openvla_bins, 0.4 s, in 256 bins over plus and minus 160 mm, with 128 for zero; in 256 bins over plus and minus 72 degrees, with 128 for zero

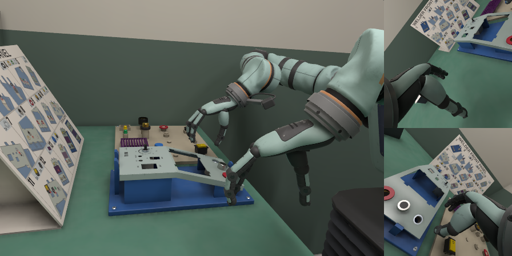R 32 27 678, -24 94 23, -95 -18 -25, 49, tips 13 9 105, 20 71 105, 5 70 105. L 101 91 376, -7 95 30, 100 7 1, 81, tips 13 10 103, 17 -88 105, 3 -88 105. Base. Camera 294, 7 -95 -29

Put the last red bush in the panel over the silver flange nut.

95 105 195 131 123 121 127 128 129 128 128 129 128 128 128 128 128 128 128 128 128 128 255 128 128 128 128 128 128 128 128 128 128 128 128
